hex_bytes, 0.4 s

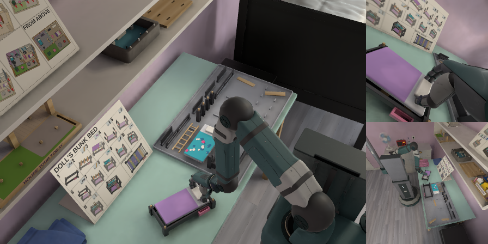R 44 1438 892, -14 99 -3, -52 -4 85, 50, tips 15 15 125, 20 79 125, 4 81 124. Base. Camera 1508, -1 75 66, 100 1 0

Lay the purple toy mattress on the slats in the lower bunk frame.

7FD7FD809800800800A2080080080080B81A80D8077DC7E6800800800
